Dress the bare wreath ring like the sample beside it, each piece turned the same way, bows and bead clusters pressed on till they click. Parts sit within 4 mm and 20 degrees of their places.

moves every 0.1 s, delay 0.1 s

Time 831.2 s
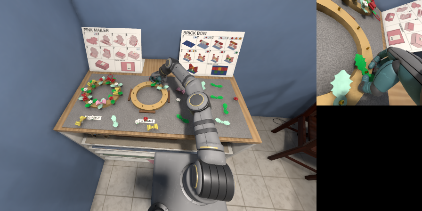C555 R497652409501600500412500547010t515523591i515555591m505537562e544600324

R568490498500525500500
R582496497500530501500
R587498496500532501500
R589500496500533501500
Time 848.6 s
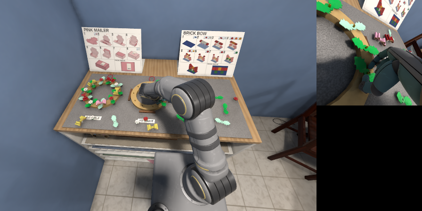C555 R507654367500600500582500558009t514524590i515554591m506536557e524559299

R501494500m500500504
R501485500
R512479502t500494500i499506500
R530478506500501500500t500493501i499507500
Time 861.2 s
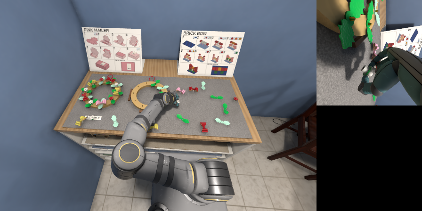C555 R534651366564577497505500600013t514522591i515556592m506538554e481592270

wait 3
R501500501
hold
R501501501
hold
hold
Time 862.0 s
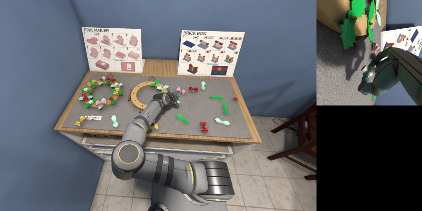C555 R534651366564577497505500600013t514522591i515556592m506538554e480593270

hold
R501505500
R502511500t500501499
R502513500i500496498m500500501e498511501
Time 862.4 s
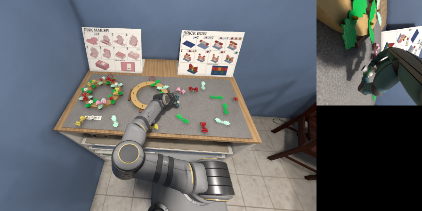C555 R534652366564577497505500600013t514522591i515556592m506538554e480593270

R501512500e498513501
R500508500t500500499m500499502e498513500
R499504500i501497499m500499502e498512498
R498501501m500499502e498510497
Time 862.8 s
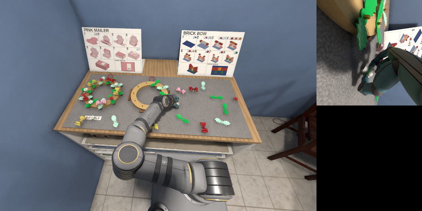C555 R534656366564577497505500600013t514521590i514555592m506537556e480597270

R498500501e498511497
R498500501i500497499m500500501e498509496
R498500500m500500501e499510498
R498500500e499511498
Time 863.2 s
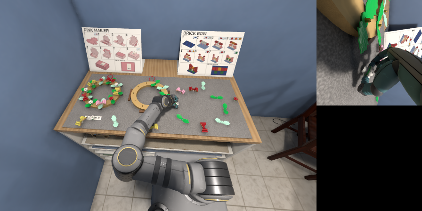C555 R533656366564577497505500600013t514521590i515555592m506536557e479600269

R497500500m500500501e499509497
R498500500e499507497
R498500501t500500501i500498499e499504497
R499500501t500500501i500499500e500503500
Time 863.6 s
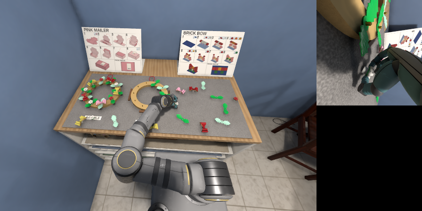C555 R532656366564577497505500600013t514521590i514555592m506536558e479603268

Rt500499500i500501500e500501500
Rt500499499
R501499500t500498500i500502500
Rt500497500i500503500
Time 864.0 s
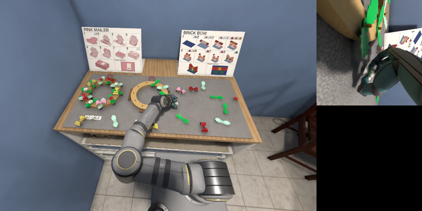C555 R532656366564577497505500600014t514520590i514556592m506536558e479603268

Rt499494500i499508500
Rt498492500i499510500m500500502
Rt499494500m500500503
hold
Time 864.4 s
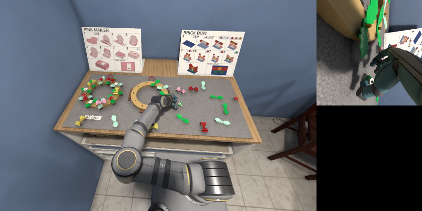C555 R532656366564577497505500600025t513513591i514565592m506536559e479603268

Rm500500502
hold
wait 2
R500499500
R498497501
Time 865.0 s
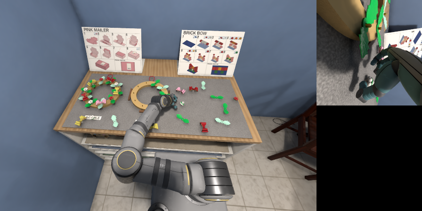C555 R532656366564577497505500600029t513511591i513567592m506536562e479603268

R495494501
R491490501
R488484501
R484475501
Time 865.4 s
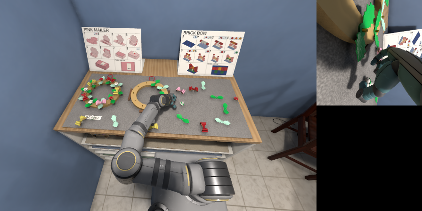C555 R530654366564577497505500600029t513511591i513567592m506536562e479603267

R482468501
R486473501
hold
hold
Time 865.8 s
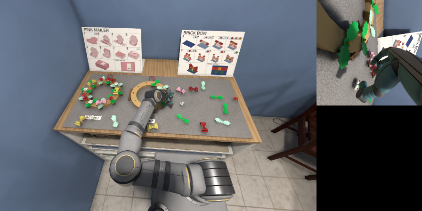C555 R525645366564577497505500600029t513511591i513567592m506536562e478602265

hold
hold
hold
R496500500500491500500t500504500i500498500
R491500500500483500500t500502500i500498499
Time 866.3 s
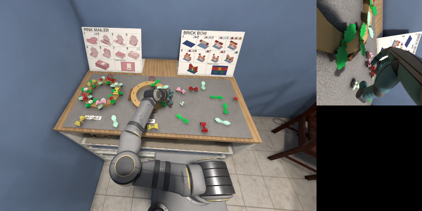C555 R524644366564577497505500600029t513511591i513567592m506536562e478602265

R486500500500473500500i500498500
R484501500500469500500i500499500
R486504500500470500500t500501500i500498500m500500499e526420501
R489508500500473500500i500499500m500500501e542409517
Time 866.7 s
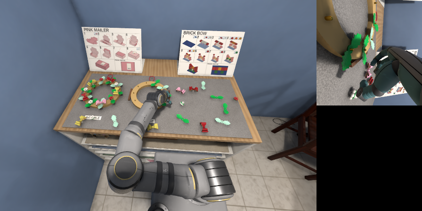C554 R520645367562577514477500597025t513513591i513565591m506536562e480592261

R492507500500481500500i500498500m500500499e544423522
Rt500501500i500499500m500500501
R498500500500495499500i500498500m499500500
Rt500499500i500501500
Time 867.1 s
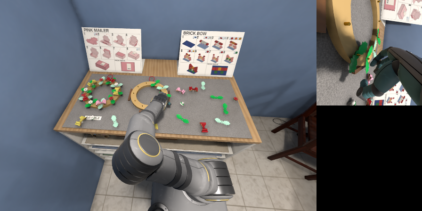C555 R517647367558577527458500591023t513514591i513563591m506536562e491568266

Rt501501500i500501500
Ri500501500
Rt500501500 B500498500
B500488500
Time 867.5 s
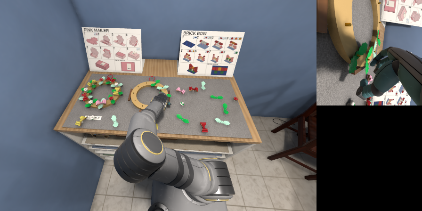C555 R516647367558576527457501590023t514515591i513564591m505536562e493566267

B500472500
B500458500
B500451500
B500453500
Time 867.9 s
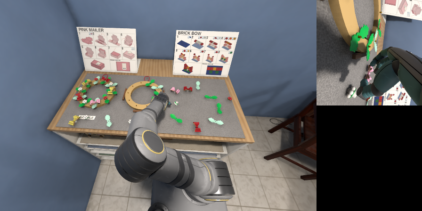C555 R517647367558577527457501590023t513515591i513564591m505536562e491566267

B500464500
B500481500
hold
hold
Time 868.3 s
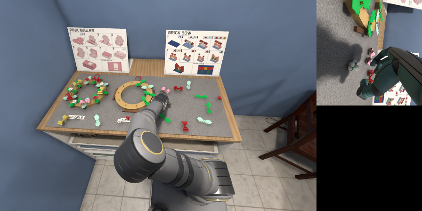C554 R516647367558577527457500590023t513515591i513564591m505536562e491566267

hold
hold
hold
hold
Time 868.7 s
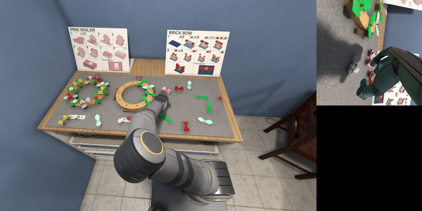C555 R516647367558577527457501590023t513515591i513564591m505536562e493566267

R501511500500499500500
R500521500500498500500
R500525500
R500522501500498501500
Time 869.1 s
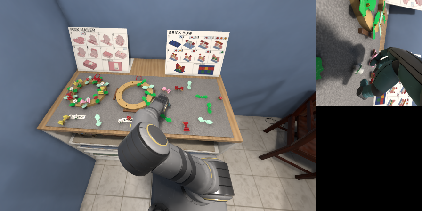C555 R517651367558576528456501590023t513515591i513564591m505536562e495564270

R500516500
R500512500
R500507500
hold
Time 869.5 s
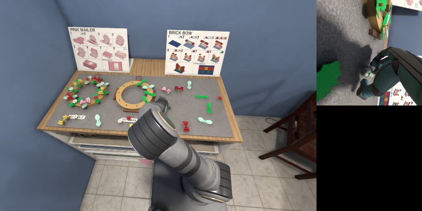C555 R516657367557577529455500589023t513515591i513564591m505536562e499562277

hold
Rt500502500i500497500
Rt501504500i501495500
hold
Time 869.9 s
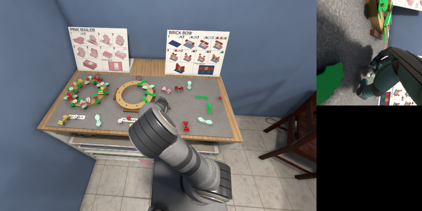C555 R516657367557577529455500589021t513516591i514563591m505536562e500562278

Ri501495500
Rt500503500i500495500
Ri500495500
Rt500503500i500495500
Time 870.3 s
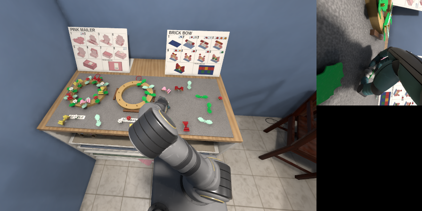C555 R516657367557577529455500589014t514520591i514557592m505536562e500562278

Rt500500499i500499499
Rt500502499i500497498m501500498
Rm501500497
Rt501504499i501496499
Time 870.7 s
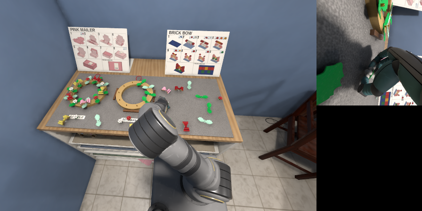C555 R516657367557577529455500589014t514520590i514556591m505536561e500562278

Ri501495499m500500497
Rm500500497
Rt500503499
Rm500500497
hold
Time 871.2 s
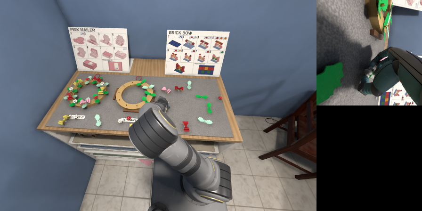C555 R516657367557577529455500589012t514521591i515556592m506536556e500562278

hold
R501496501
R501492501
R501486501
R501482500
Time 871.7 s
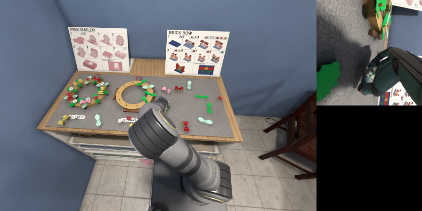C555 R516656367557577529455501589012t514521591i515556592m506536555e500562277

R501478501499501504500
R501476502496502509500
R500476504492503517500
R500477507489504524500
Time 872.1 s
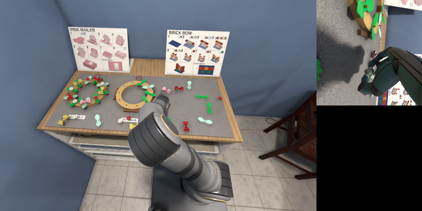C555 R516649367554580526456500590012t514521591i515556592m506536555e501560273

R499481510486505530500e536478516
R499485512485505534500e540481524
R498489513485506536500e538487528
R498491513486506537500e531494529
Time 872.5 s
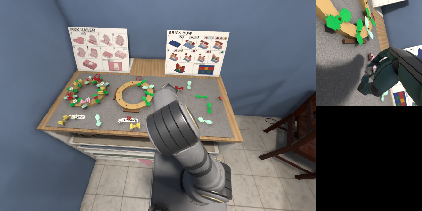C555 R514645369526596511461501592012t514521591i515556592m506536555e509554277

R497494513486506537500
R497496513487505538500
R497499513487505538500
R497502513488505538500
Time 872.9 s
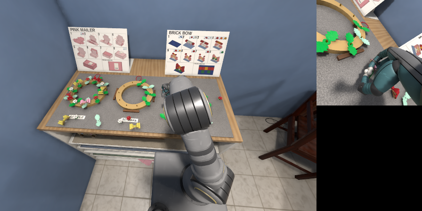C555 R512643373487599495467501594012t514521591i515556592m506536555e518553286

R497505513489506539500
R497508512489506539500
R497512511490506538500
R497516510491506537500
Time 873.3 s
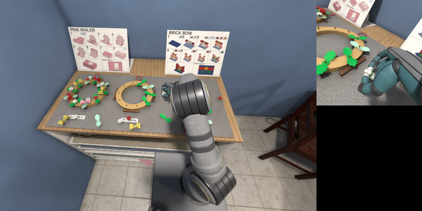C555 R509644376447584485473500596012t514521591i515556592m506536555e522559298

R499521508492505534500
R500522505494505529500
R501517503496503520500
hold
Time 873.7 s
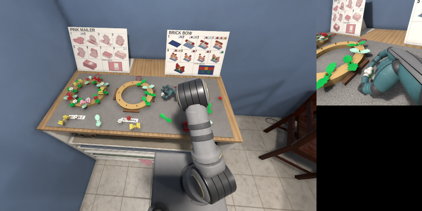C555 R507650379421558482478500598012t514521591i515556592m506536555e528569310

R501504500
hold
hold
hold
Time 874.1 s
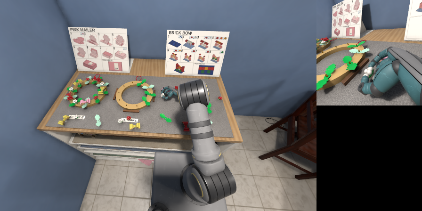C555 R507651379417553482479500598012t514521591i515556592m506536555e530573313

R500505500t500502499m500501500
R500511500t499501499i500496498
R500514500m500501501e497510505
R501512500m500500502
R502508500t500501499i500497499
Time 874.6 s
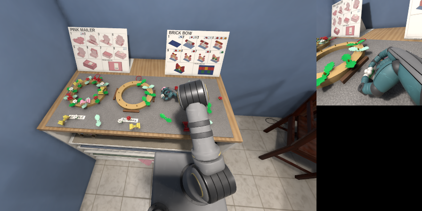C555 R507654379417553482479500598013t514521591i514556592m505537555e530574314

R503503500m500500502
R504501500
R504500500
R505501501t499500500m500500501
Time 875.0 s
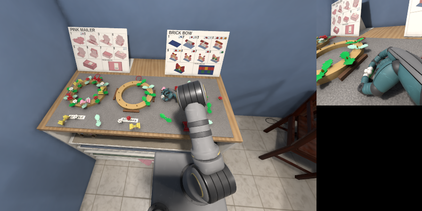C555 R508655379417553482479500598013t514521591i514556592m505537557e529576315

R505501501
R505501501
R504500501i500499500
Ri500501500
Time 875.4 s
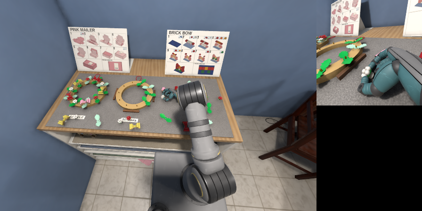C555 R509656379417553482479500598013t514520591i515555591m505537558e530576315

R502499500t500499500
Ri500502500
R501499500t500498500i500502500
Rt500497500i500503500
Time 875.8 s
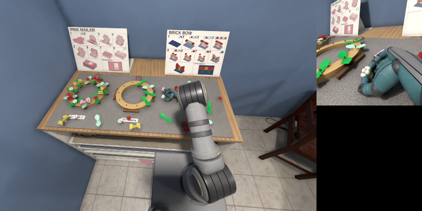C555 R509656379417553482479500598014t514520591i514556591m505537558e530576315

Rt499493500i499508500m500500502
Rt498492500i499510500m500500503
Rt498494500i499508500m500500503
Rt499497500m500500502
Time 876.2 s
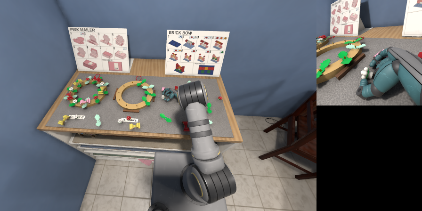C555 R509656379417553482479500598024t513514591i514563592m505537560e530576315

Rt500499500m500500502
Rt501500500
hold
hold
hold
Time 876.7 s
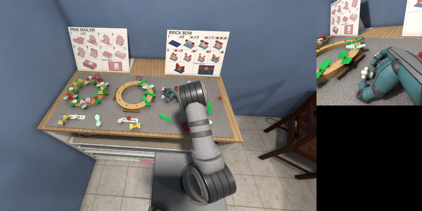C555 R509655379417553482479500598029t513511591i513567591m505537562e530576315

R501499500
hold
R504497501
R507494501
R511489502
R515483503
R520474504
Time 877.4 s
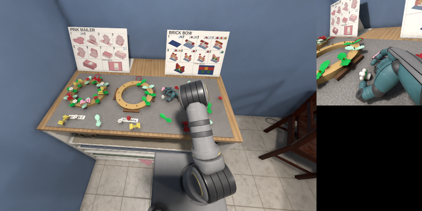C555 R512654380417553482479500598029t513511591i513567591m505537562e531575315

R522468505
R518474503
R511484502
hold
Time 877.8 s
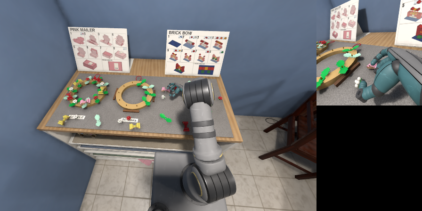C555 R517645381417553482479500598029t513511591i513567591m505537562e534572314

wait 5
R500499500
hold
hold
R496498499502499491500t500503500i500499500
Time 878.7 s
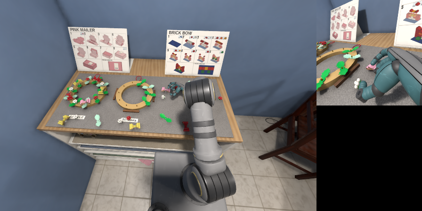C555 R518644381417553482479500598029t513511591i513567591m505537562e534571313

R493497498504497482500i500498500m500500499
R488496497507495472500m500499500e474479477
R486496496508494465500e469477471
R484496497510493461500i500499499m500500499
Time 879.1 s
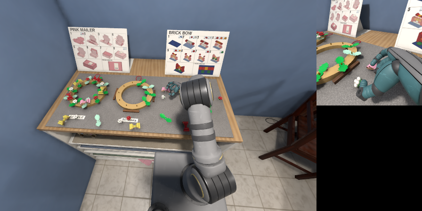C555 R516644381430569483476500597025t513513591i513565592m505537562e530567310

R483496496511493460500i500499500m499500500
R483497496513493460500i500498500m500500499
R483500496513494461500m500500499
R485504496513494464500t500501499i500499500m500500501
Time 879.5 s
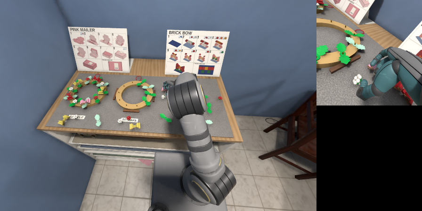C555 R512644380466594489468500595024t513514591i513564591m505536562e520560299

R488508497511495469500i500498500m500500501
R493507498508496479500t500501500i500501500
Ri500501500
Ri500501500
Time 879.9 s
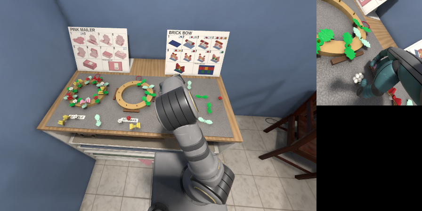C555 R509647379498600499463500593022t513515590i514563591m505536562e513558291

hold
hold
hold
R501510500500502500500
R502520499500504500500
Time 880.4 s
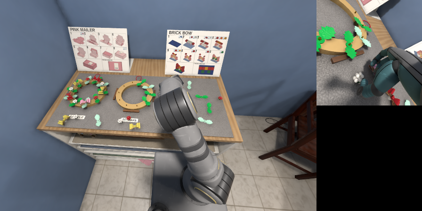C555 R509647379500600500463500593022t513515591i514564591m505536562e512558290

R502526499500505500500
R503523500
R502518500
R501513500
